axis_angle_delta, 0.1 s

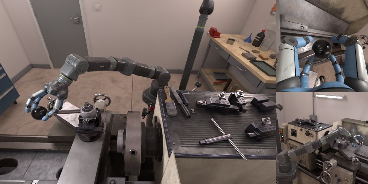R 838 -30 174, 81 6 -58, 9 -100 2, 74, tips 0 -45 146, 46 0 147, 0 45 146, -46 0 146. Camera 865 540 633, -58 -53 -62, -70 71 5

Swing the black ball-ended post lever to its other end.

position: 0.6 0.0 -0.4; rotation: -0.36 -0.78 -0.51 0.2; gripper: 7.5; thumb: 0.0 0.0 0.0; index: 0.0 0.0 0.0; middle: 0.0 0.0 0.0; ring: 0.0 0.0 0.0
